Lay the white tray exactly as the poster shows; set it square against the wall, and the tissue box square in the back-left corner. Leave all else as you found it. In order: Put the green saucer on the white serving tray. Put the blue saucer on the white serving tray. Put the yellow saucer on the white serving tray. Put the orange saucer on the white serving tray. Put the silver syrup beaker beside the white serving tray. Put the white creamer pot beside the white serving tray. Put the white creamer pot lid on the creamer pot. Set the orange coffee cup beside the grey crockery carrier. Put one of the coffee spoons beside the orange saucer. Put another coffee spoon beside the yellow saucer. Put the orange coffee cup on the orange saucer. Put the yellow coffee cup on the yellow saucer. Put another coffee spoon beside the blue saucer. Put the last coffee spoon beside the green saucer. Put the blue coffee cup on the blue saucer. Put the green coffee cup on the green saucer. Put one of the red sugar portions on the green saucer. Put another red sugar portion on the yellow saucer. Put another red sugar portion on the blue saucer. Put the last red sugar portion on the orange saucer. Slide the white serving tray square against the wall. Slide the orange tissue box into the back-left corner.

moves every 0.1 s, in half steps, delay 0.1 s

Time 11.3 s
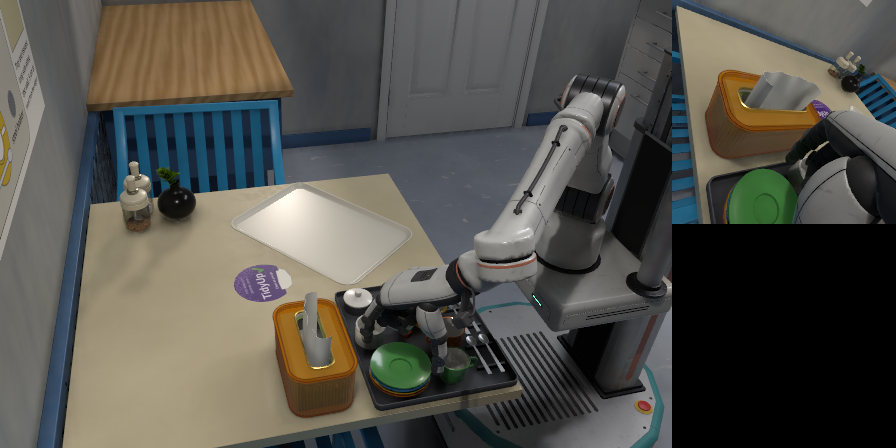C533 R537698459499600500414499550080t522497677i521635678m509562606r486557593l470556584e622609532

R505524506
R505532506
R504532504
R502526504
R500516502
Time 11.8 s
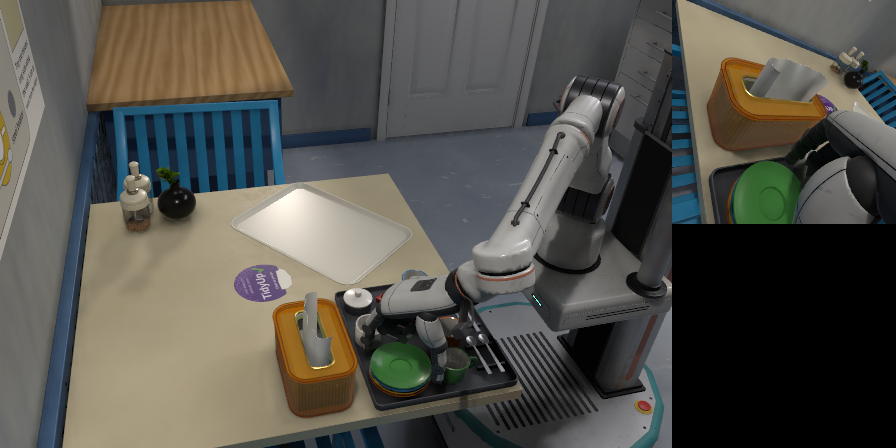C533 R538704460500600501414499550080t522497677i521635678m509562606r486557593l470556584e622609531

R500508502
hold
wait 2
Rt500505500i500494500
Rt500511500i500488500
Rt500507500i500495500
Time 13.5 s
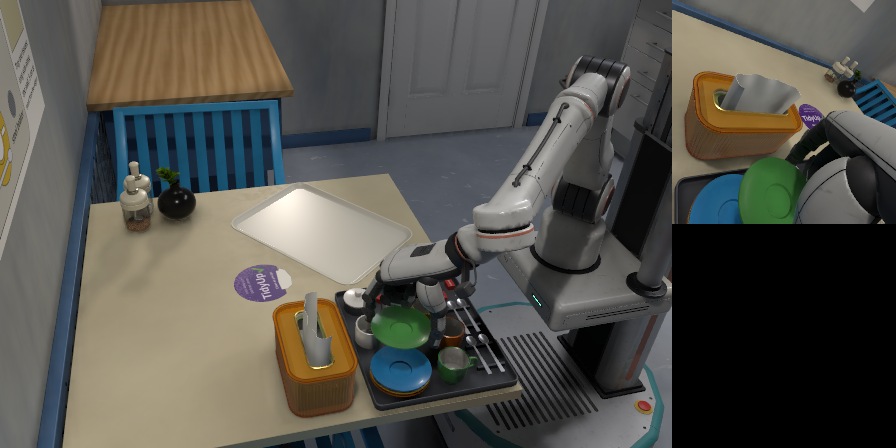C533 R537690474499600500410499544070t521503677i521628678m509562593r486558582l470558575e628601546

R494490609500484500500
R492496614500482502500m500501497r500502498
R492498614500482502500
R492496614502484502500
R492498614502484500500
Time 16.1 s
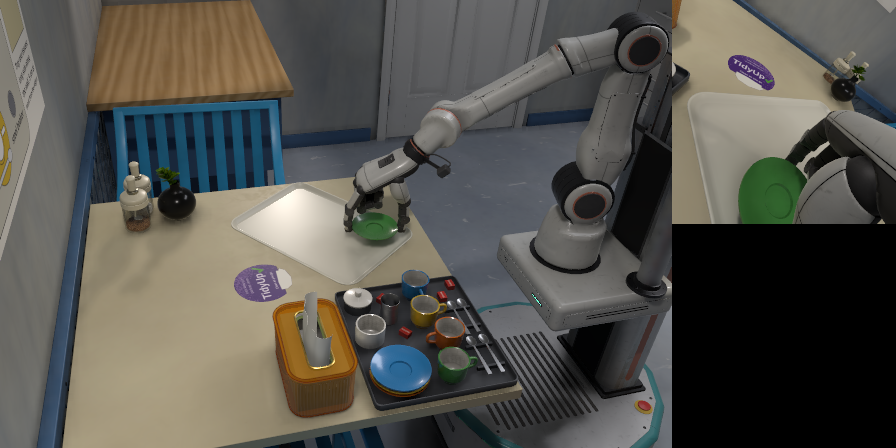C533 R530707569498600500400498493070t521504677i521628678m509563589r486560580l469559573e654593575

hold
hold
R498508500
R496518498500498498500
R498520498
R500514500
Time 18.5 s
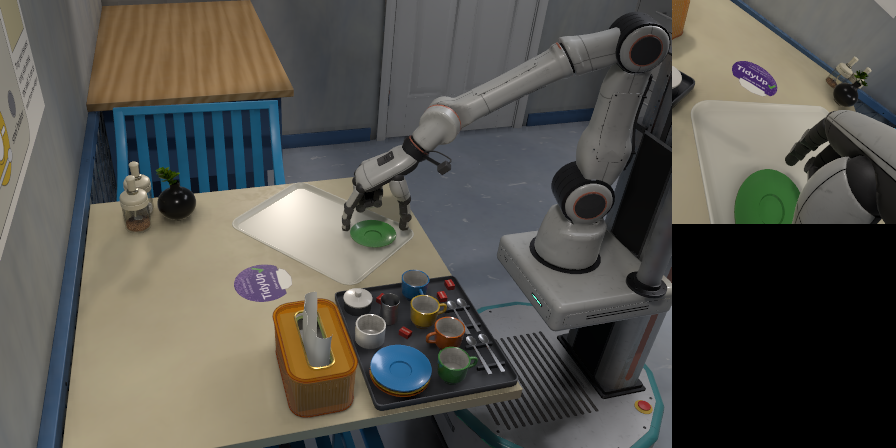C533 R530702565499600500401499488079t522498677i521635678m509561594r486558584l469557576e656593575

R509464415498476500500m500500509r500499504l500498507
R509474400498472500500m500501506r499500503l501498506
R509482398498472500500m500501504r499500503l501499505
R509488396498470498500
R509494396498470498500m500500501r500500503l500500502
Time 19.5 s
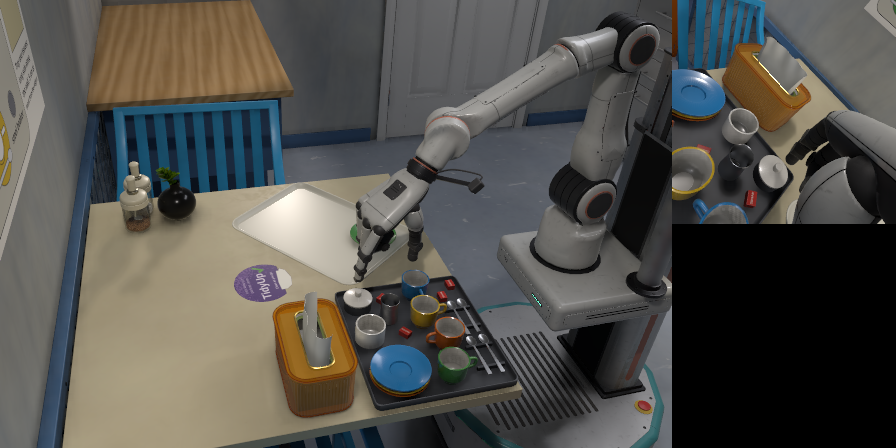C533 R534694511499600501420499440079t522498677i521635678m509562605r486558593l469555585e647593574

R509500398496470498500
R508500394496470498500
R508502394496472500500
R509504396496472500500
R509506398496472500500
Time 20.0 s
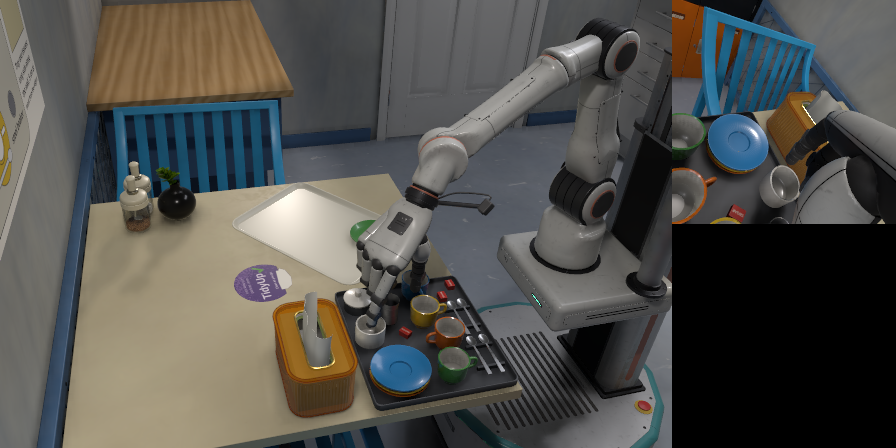C533 R536695483499600500439500421079t522498677i521635678m509562605r486558593l469555585e634595565

R509512400496472500500
R507520403496474500500
R506526423496480500500
R503530451496486500500
R502524478
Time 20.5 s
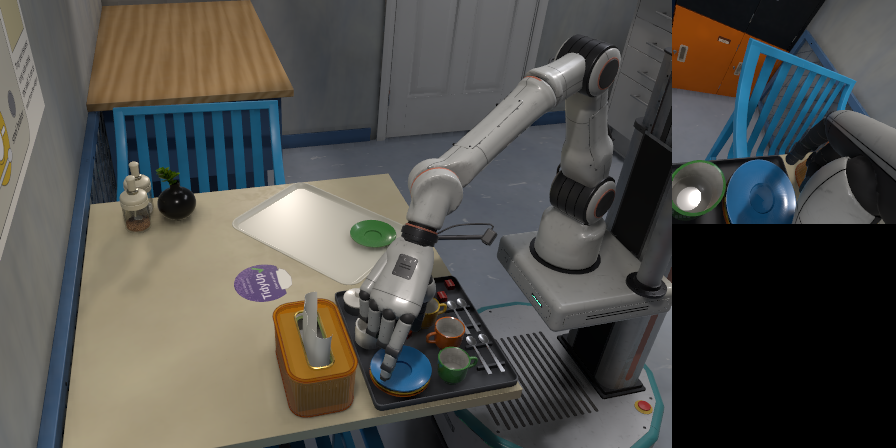C533 R538701460499600500457500410079t522498677i521635678m509562605r486558593l469555585e623600554

R499512494
R500500502498500500500
hold
hold
R500514504
R501526506498500498500
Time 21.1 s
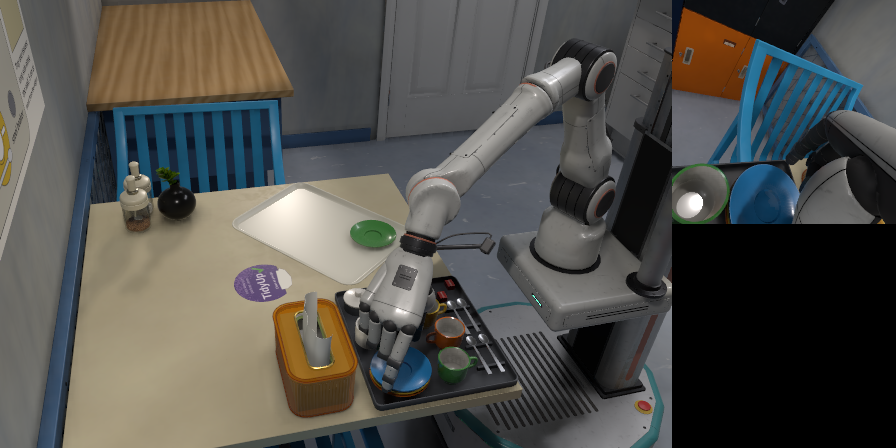C533 R538702460499600499458499409079t522498677i521635678m509562605r486558593l469555585e622600553

R501528506
R500520504
R502510502
hold
hold
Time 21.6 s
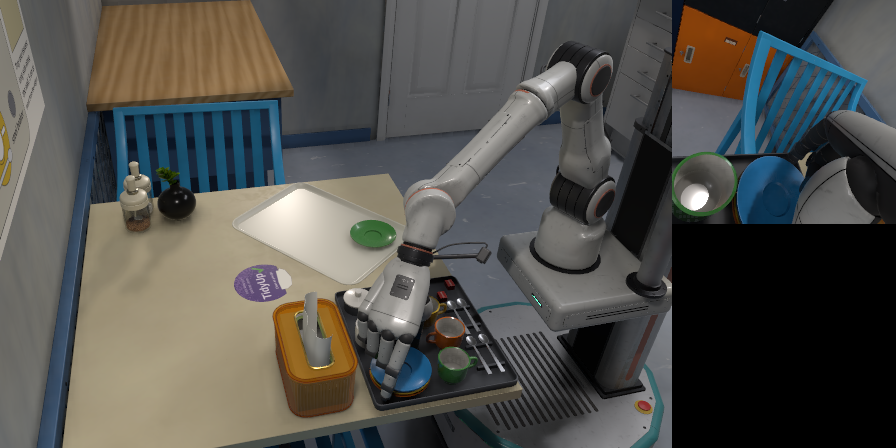C533 R538709460500600498458498409079t522498677i521635678m509562605r486558593l469555585e621601552

hold
hold
R500496504
hold
R502496504
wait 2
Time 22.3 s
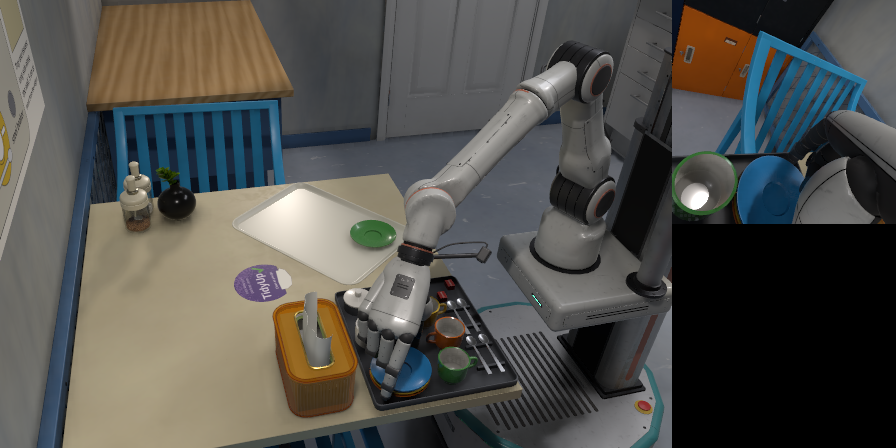C533 R538708460500600498458498409079t522498677i521635678m509562605r486558593l469555585e621601553

R500498502
Rt500506500i500495500
Rt500512500i500490500
Ri500489500
Rt500506501i501494501m500500499l501500499
Rt500519501i501481502m500500496r500500496l501501496
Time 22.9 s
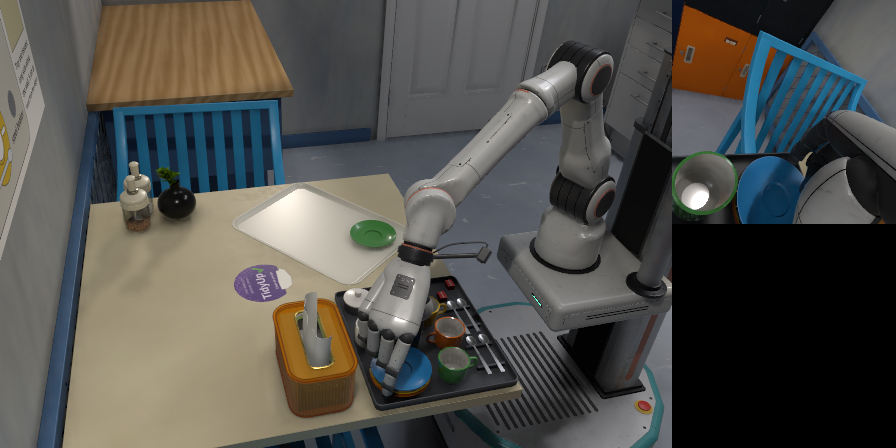C533 R538708460500600498458498409071t522503676i521630678m509562605r486558593l470555585e621601552

Rt501533499i502468500m500500495
R500482504t501534499i502467500m500500495r500500496l501501496
R499458508t502535498i502465498m500500495r500500496l501501497
R493440527500496500500m500500496r500500496l501501497
R486440554500490500500m500500496r500501496l500501497
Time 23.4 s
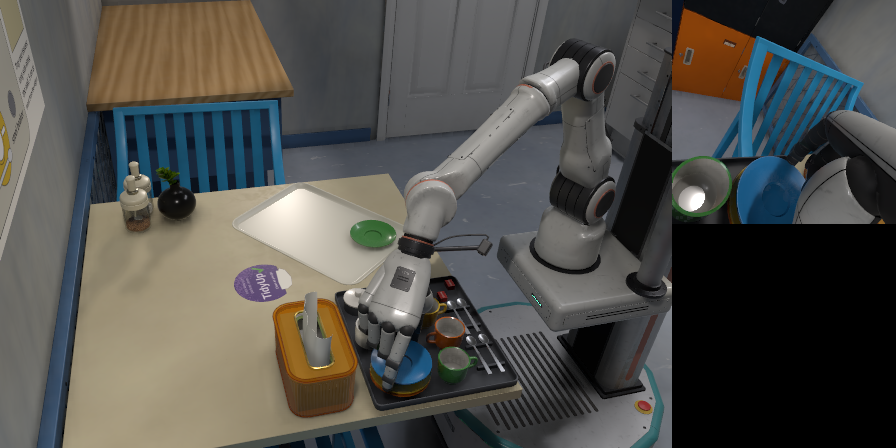C533 R537701463500600498459498409069t522505677i521629678m509562597r486558586l470557578e623599555

R478454579500486500500t501535498m500500496r500501496l500500497
R472472596502484500500m500500496r499501496l500501497
R469486606502482500500m500501496r499501496l500501497
R469496606502482498500
R467498606502482498500m500502498r500502498l500501498
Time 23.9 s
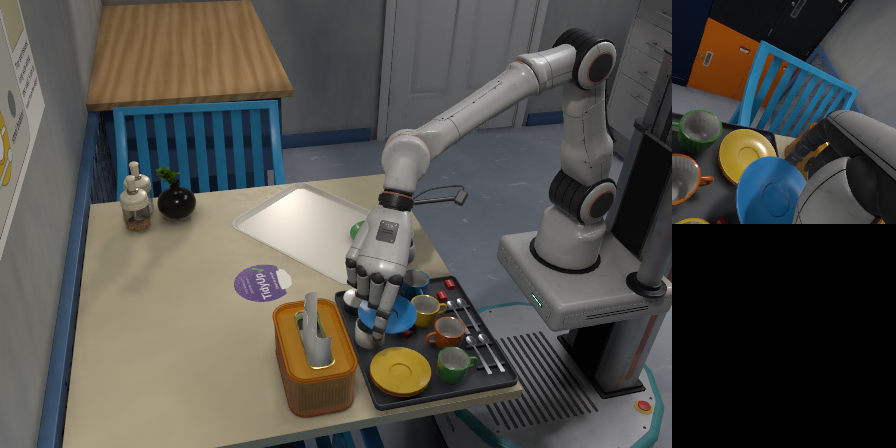C533 R530694487499600498473498404069t522505677i521629678m509563590r486559581l469559574e624598563

R467500606502482498500
R468500608502482500500
R469500606502482500500
R469502606504482498500
R467506606504482498500
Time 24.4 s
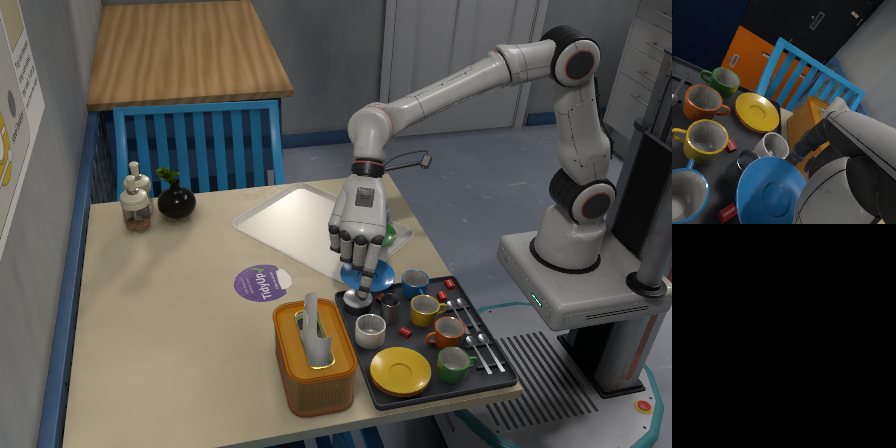C533 R521694514499600498489498401070t522505677i521629678m509564589r486560580l469560573e617599569

R467510606504482498500
R469516606502482498500
R473526598502482500500
R474538589504484500500
R481544566504488498500
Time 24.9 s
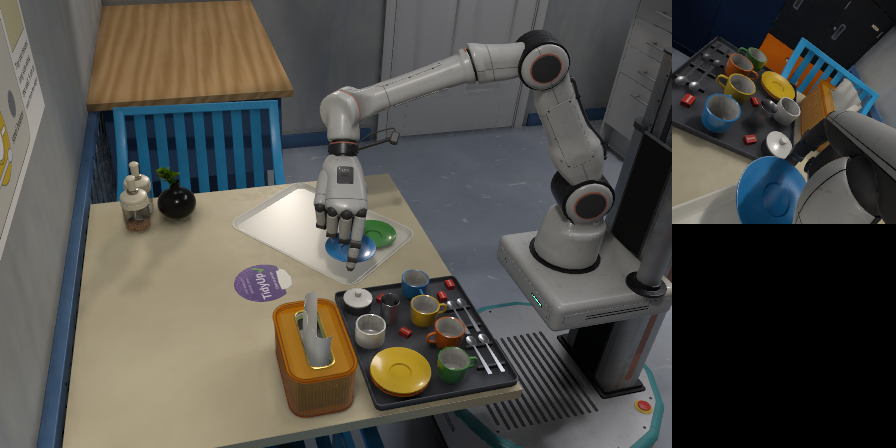C533 R514699539499600498505498400070t522505677i521629678m509564589r486560580l469560573e608603574

R490544537502494498500
R498534516
R500514504
hold
hold
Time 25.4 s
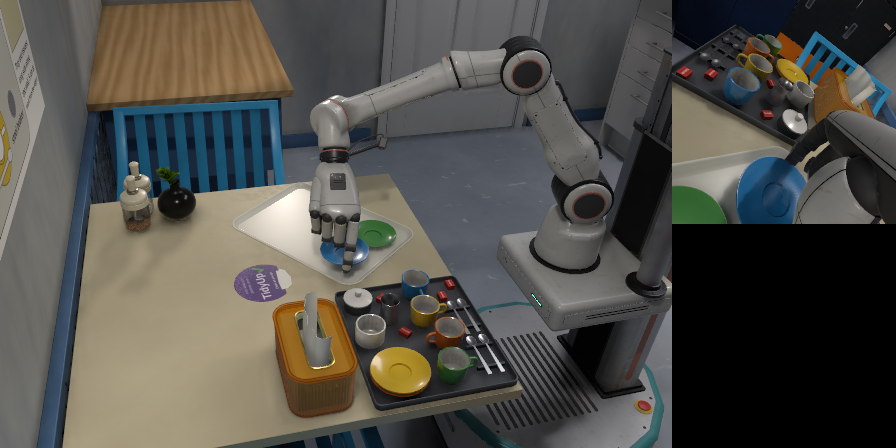C533 R512707546500600499508499400070t522505677i521629678m509564589r486560580l469560573e601607577

hold
hold
hold
R502500500
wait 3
R502506496
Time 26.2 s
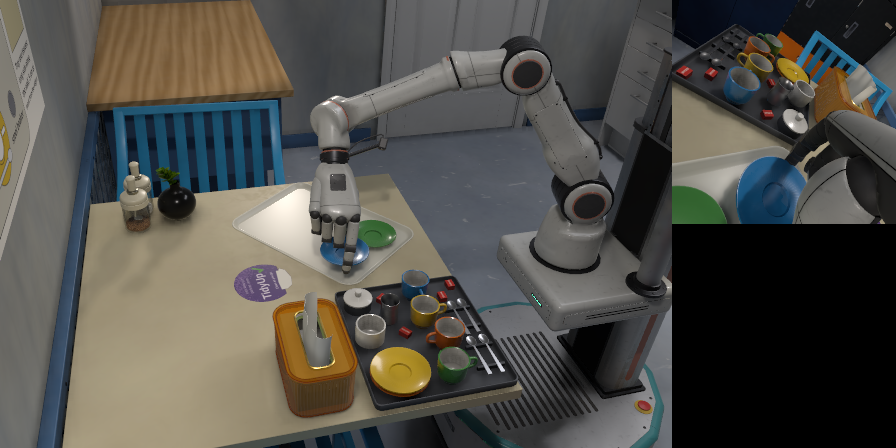C533 R512707546500600499508499400070t522505677i521629678m509564589r486560580l469560573e601607577

R499514494
R500518496
R500512500500498502500
R502506500
hold
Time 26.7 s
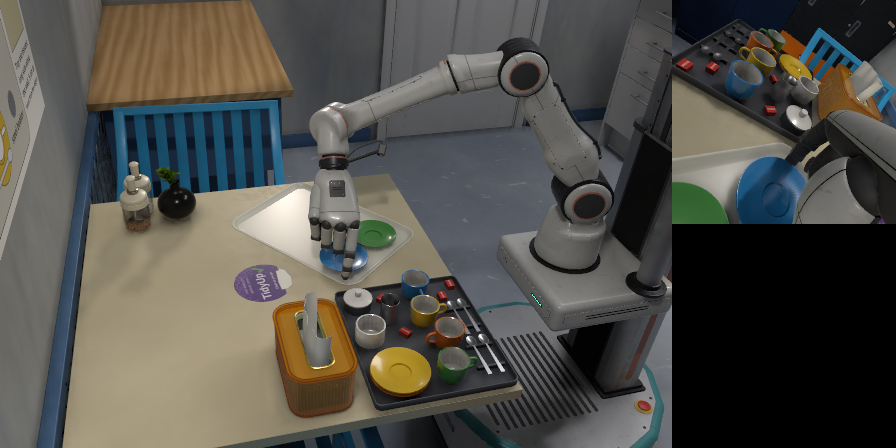C533 R511711545500600499509499400070t522505677i521629678m509564589r486560580l469560573e600608576

hold
Rt501527499i501474500
Rt500509501i500491501
Rt500499500i500501500
Rt500499500
Rt500499500i500501500
Rt500499500i500502500
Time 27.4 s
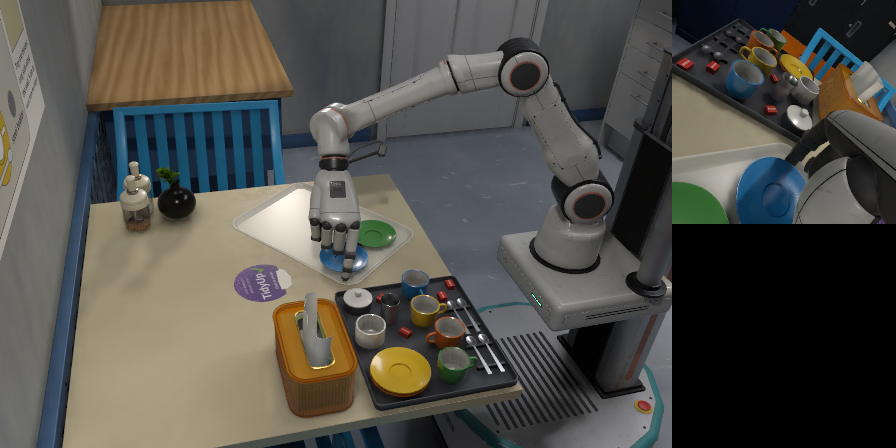C533 R511711545500600499509499400074t522502677i521631678m509564589r486560580l469560573e600608576

Rt500497500i500503500
Rt500497500i500503500
Rt500497500i500501500m500499504r500499502l500499502
Rm500498509r500496505l501497507
R502494500i501500500m500498511r500498508l500498504
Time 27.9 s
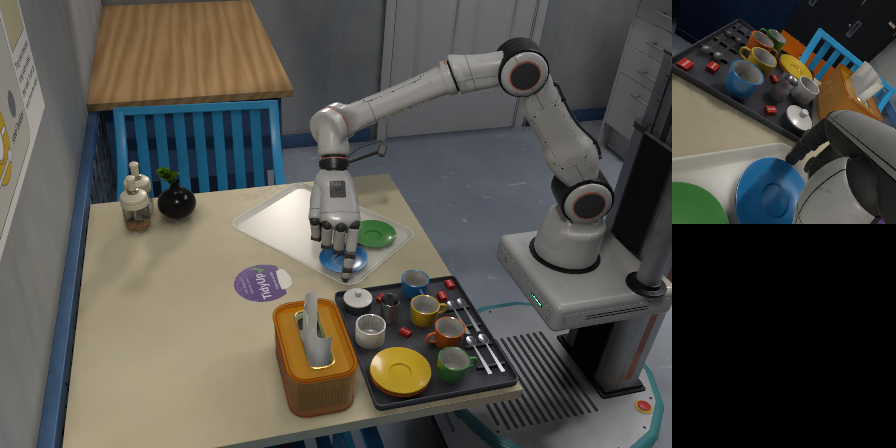C533 R511711545500600499509499400079t522498677i521635678m509563592r486559581l469559574e600608576

R502468498500502500500m500500509r500499505l501497505
R505440491500508500500i500501500m500500506r500500503l501498504
R511424473500522500500m500500504r500500503l501498504
R519428452500538500500r500500503l501500503
R523442433500548500500r500500503l501500502
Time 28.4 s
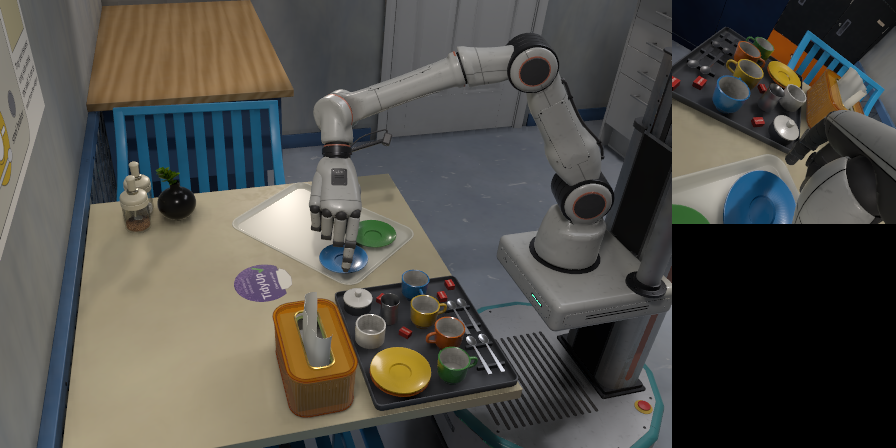C533 R513699541500600499497499400079t522498677i521635678m509562605r486557589l470555582e610602575

R526458425498554500500r500500503l500501502
R527472421498560502500r500500503
R528478423498558502500
R524484429498552502500
R521490437498548502500
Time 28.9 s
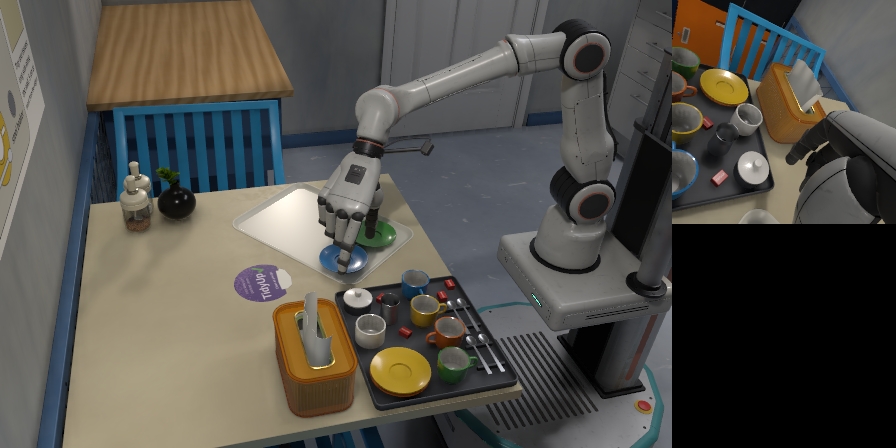C533 R519690520501600500448500415079t522498677i521635678m509562605r486557594l469556584e630595571

R520496443498542502500
R519496450500536502500
R517496454500534502500
R515496456498532502500
R515498456498532502500
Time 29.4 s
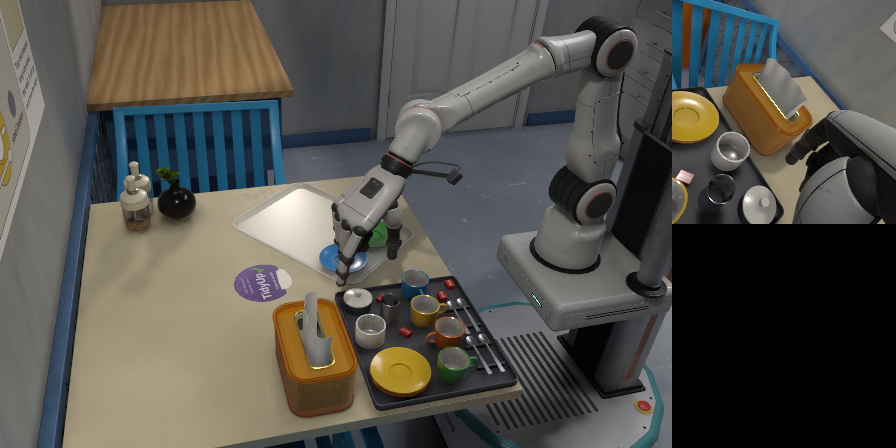C533 R523689506500600500420500440079t522498677i521635678m509562605r486557594l469556584e638594570

R516498458500532502500
R515498456500532500500
R513498456500532500500
R515498452500536500500
R518498448498540500500
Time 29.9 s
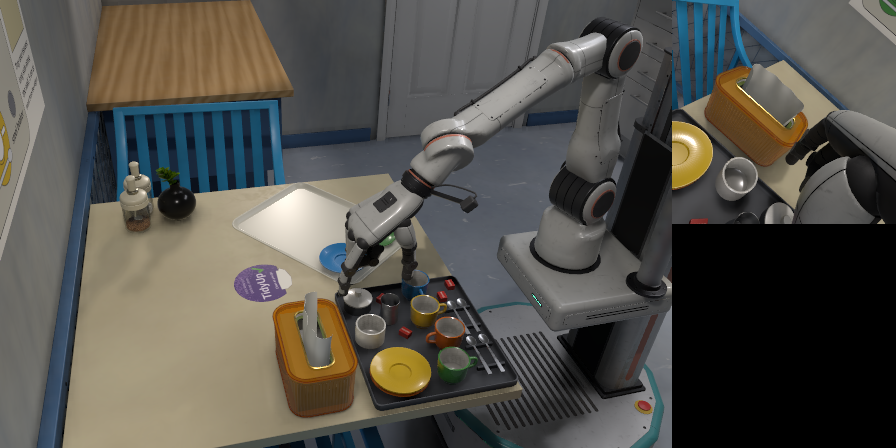C533 R527689494500600500406500466079t522498677i521635678m509562605r486557594l469556584e638594567

R518498444498542500500
R521498435500550500500
R524498427500556500500
R525500421500558500500
R526502423502558500500
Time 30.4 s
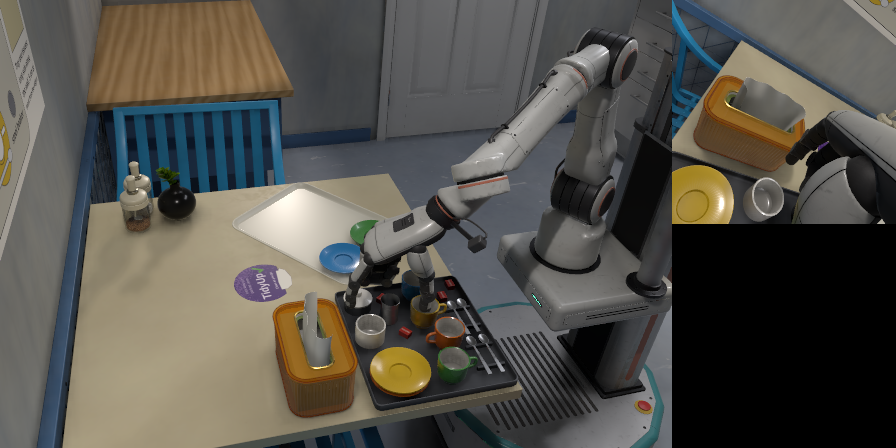C533 R532688478499600499400499506079t522498677i521635678m509562605r486557594l469556584e633597557

R524510429502554498500
R519522440500546498500
R512546462500530498500
R508564481500514498500
R504562496500504498500
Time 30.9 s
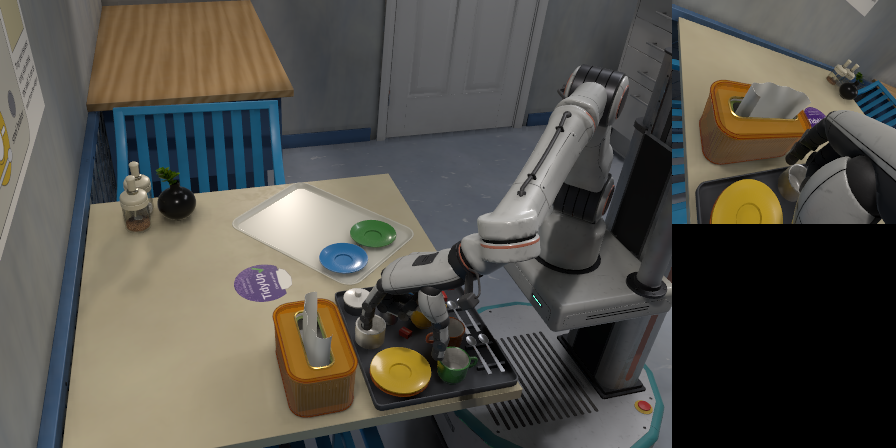C533 R537695461498600501413498550079t522498677i521635678m509562605r486557594l469556584e623608533

R502544502
R502522504
hold
hold
hold
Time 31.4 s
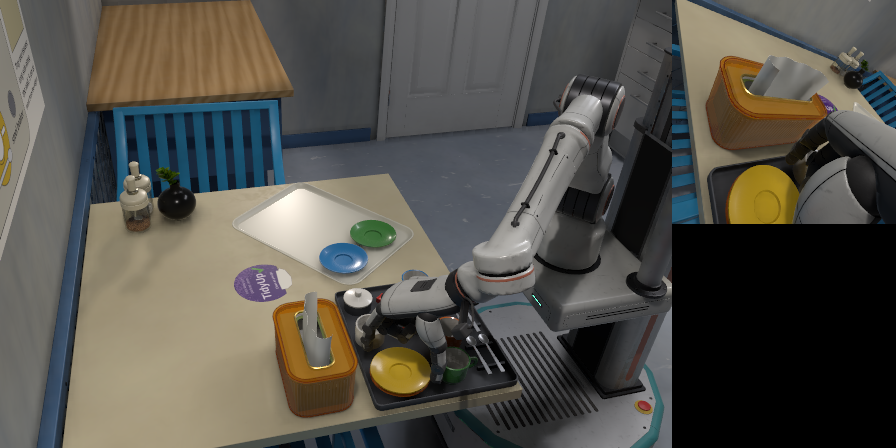C533 R538704460499600501414499550079t522498677i521635678m509562605r486557594l469556584e622609532

R500498502
hold
hold
R500498504
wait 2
R500500500
R502512498
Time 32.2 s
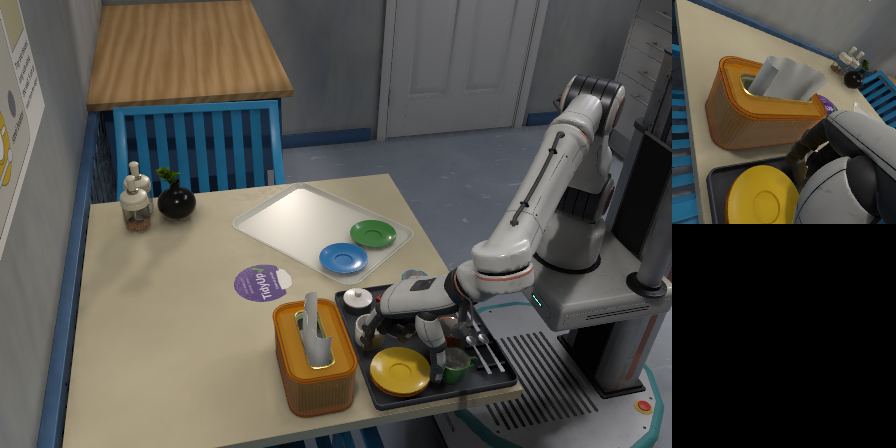C533 R537704461499600500414499550079t522498677i521635678m509562605r486557594l469556584e622609532

R506526495
R506528497
R502520500
R500510504
hold
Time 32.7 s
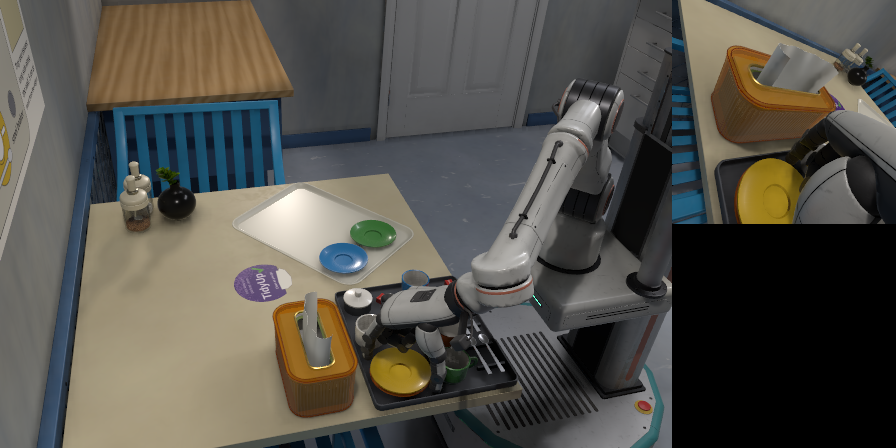C533 R538709460499600501414499550079t522498677i521635678m509562605r486557594l469556584e621610530

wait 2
Rt500502500i500498500
Rt500508500i500492500
Rt500511500i500489500
Rt499502500i500498500
Rt500514501i501487501m500500497r500500497l501500498
Rt501527501i502473501m500499495r500500496l501501496
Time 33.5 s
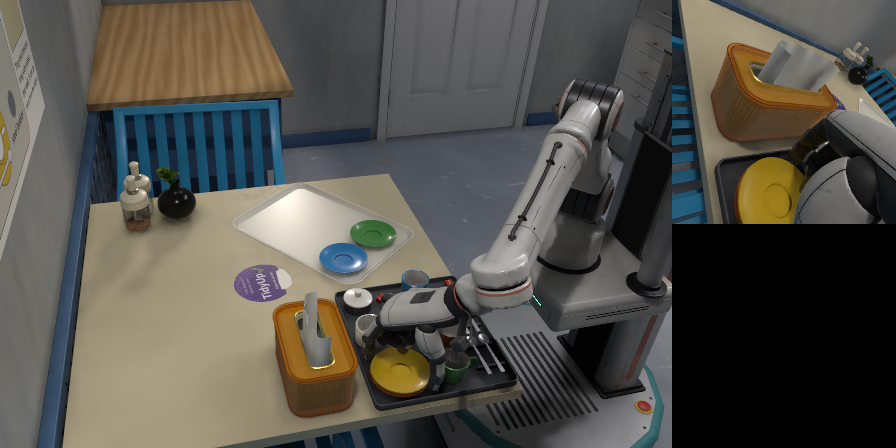C533 R538710460499600501414499550073t521502677i521631678m509562605r486557594l470556584e621610530

R500492502t502534499i502466500r500500496
R500468504m500500495r500500496l501501496
R499440510500498500500t502536498i502465498m500500495r500500496l501501497
R495424529500496500500m500500496r500501496l500501497
R489426549500494500500m500500496r499501496l500501497
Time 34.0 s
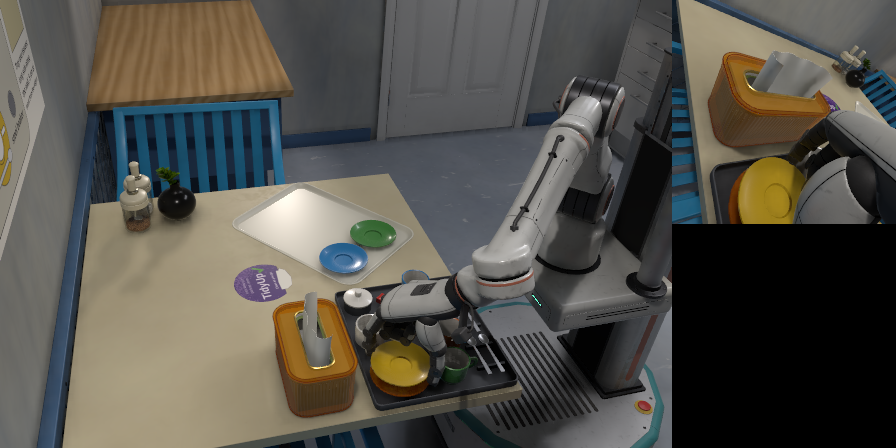C533 R537702461499600501413499549070t522504677i522629678m509561597r486557587l470557578e623607535

R482442574500490500500t501536498m500500496r499501496l500501497
R478462591500488500500m500500496r500501496l500501497
R475478603500488500500m500501497r500501497l500501497
R474490608500486500500
R474496608500486502500m500502498r499502498
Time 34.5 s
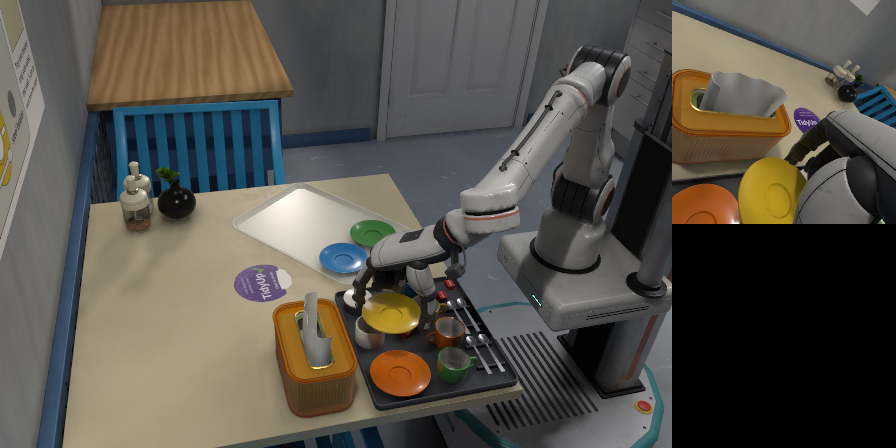C533 R532691483500600500408500540070t522504677i522629678m509562591r486559581l469559573e630598553

R474498608502486502500
R475496605502486502500
R474496610502486502500
R474496610500486502500
R474498608500488500500
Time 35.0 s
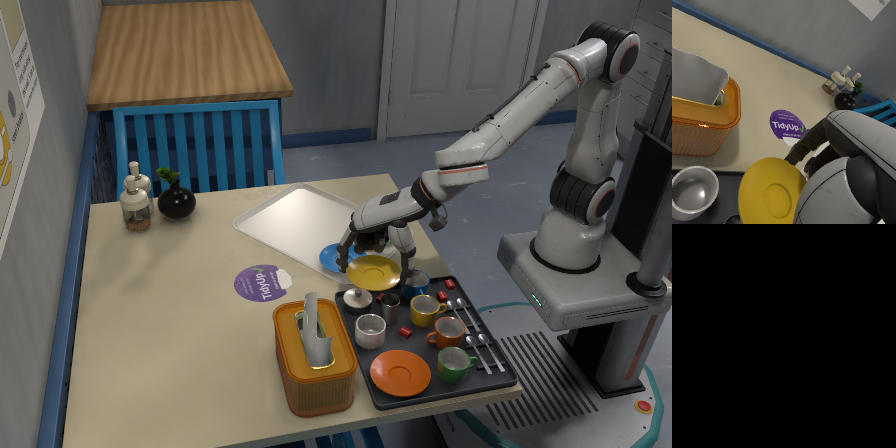C533 R525691512499600500404499526071t522504677i522629678m509564589r485560580l469559573e639594568

R474498608502488500500
R473498606502486502500
R474496608502486502500
R474496608500486502500
R475498605500488502500
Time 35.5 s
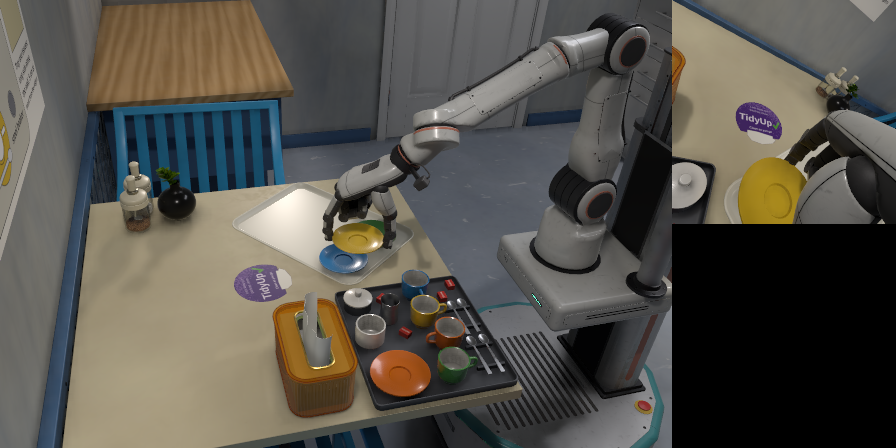C533 R517691541500600500401500513071t522504677i522629678m509564589r485560580l469559573e644593574

R475502605502488502500
R473506606502486502500
R473510606502486502500
R475516605502486502500t502536498r500501499
R475526603502486502500
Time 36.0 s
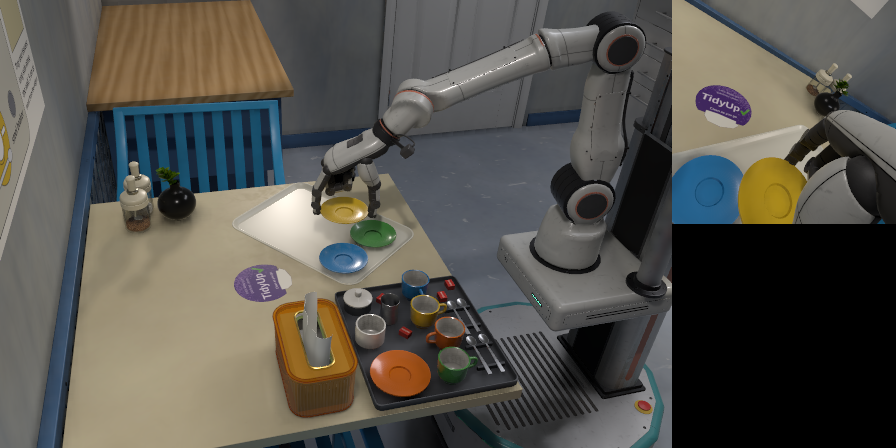C533 R510693569499600499400499500071t522504677i522629678m509564589r486560580l469559573e640593575

R479540587502488502500
R483552566502492502500
R490550539502496502500
R498542516
R502522502
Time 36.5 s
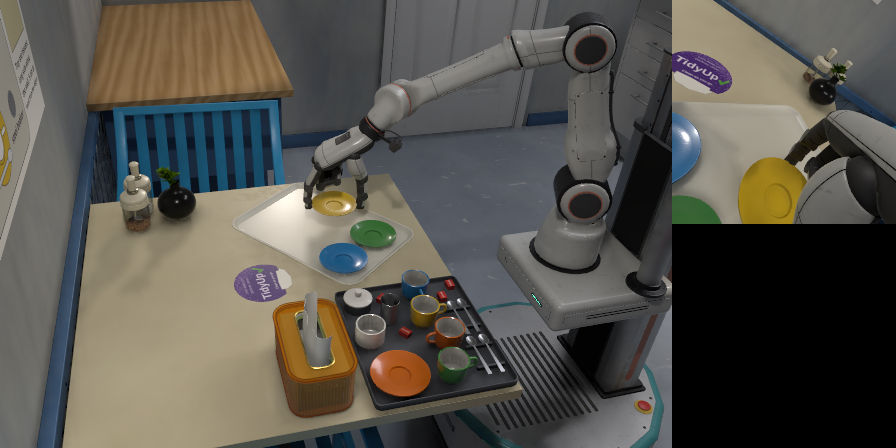C533 R505705587499600499400499492071t522504677i522629678m509564589r486561579l469559572e630595579

hold
R502498498
hold
R502500500500498500500
R506508499
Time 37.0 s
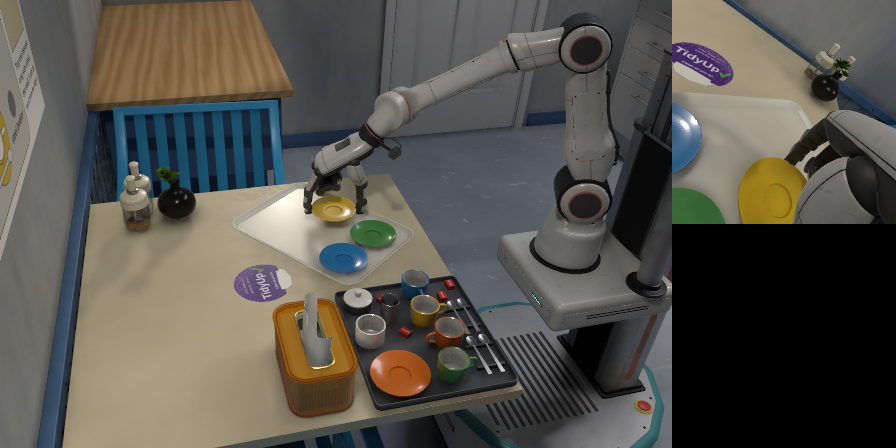C533 R506707587499600500400499492071t522504677i522629678m509564589r486561579l469559572e630595579

R508518499
R506522497500500498500
R502516500
R502506500
hold
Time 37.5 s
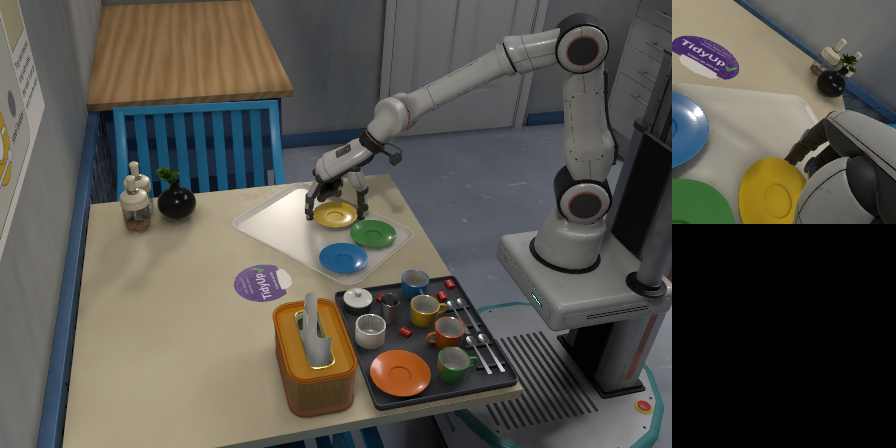C533 R506711587500600500400500491071t522504677i522629678m509564589r486561579l469559572e628596579

hold
Rt503536498i501465498
Rt502527500i500474500
Rt500509501i500491501
Rt500499500i501500500
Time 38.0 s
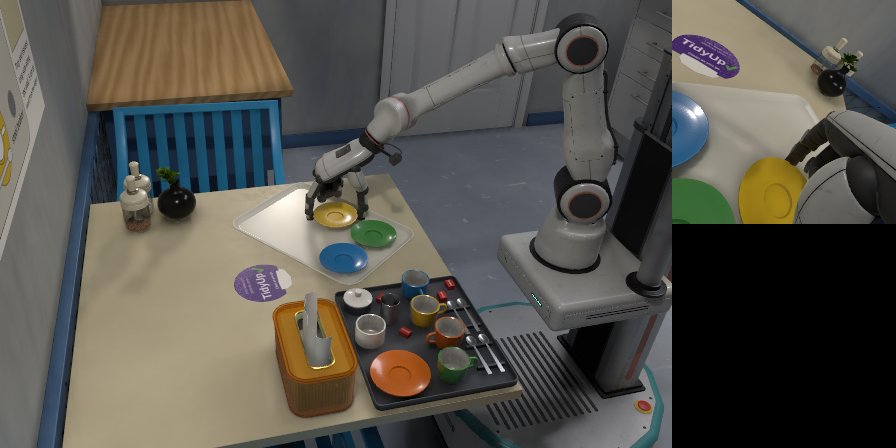C533 R507711587500600500400500491072t522503677i521630678m509564589r486561579l469559572e628596579

Ri501501500
Rt500499500i501501500
Rt500498500i500501500
Rt500496500i500503500
R500500500
Rt500497500
